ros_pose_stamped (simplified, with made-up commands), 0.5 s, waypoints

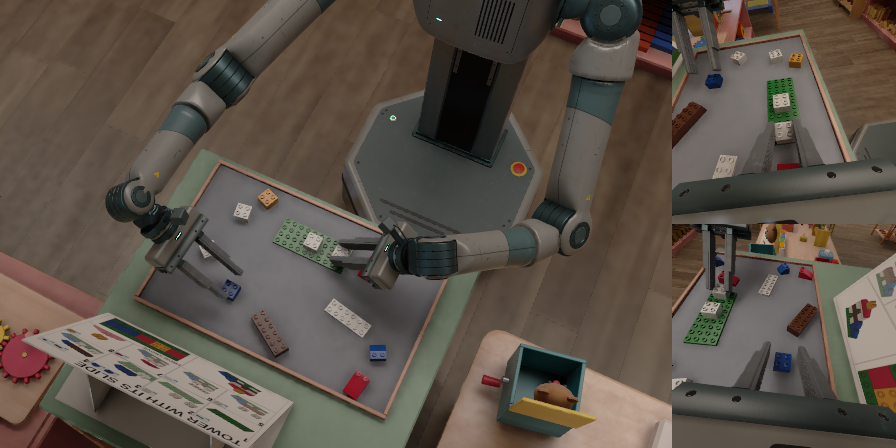R 764 -232 840, 4 73 -68, 100 -6 0, 46. L 601 -60 819, -1 -73 -69, -100 1 0, 30. Base. Camera 1205 196 2365, -39 -17 -91, -43 90 1
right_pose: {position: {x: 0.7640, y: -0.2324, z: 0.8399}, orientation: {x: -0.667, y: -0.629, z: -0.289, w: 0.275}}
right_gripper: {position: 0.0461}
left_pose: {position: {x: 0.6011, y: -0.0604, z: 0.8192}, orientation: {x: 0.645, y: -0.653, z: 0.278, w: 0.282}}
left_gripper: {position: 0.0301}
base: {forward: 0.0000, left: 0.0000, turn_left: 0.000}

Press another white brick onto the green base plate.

right_pose: {position: {x: 0.7657, y: -0.2319, z: 0.8176}, orientation: {x: -0.667, y: -0.629, z: -0.289, w: 0.276}}
left_pose: {position: {x: 0.6012, y: -0.0602, z: 0.8180}, orientation: {x: 0.645, y: -0.654, z: 0.276, w: 0.282}}
left_gripper: {position: 0.0000}
base: {forward: 0.0001, left: -0.0002, turn_left: 0.000}
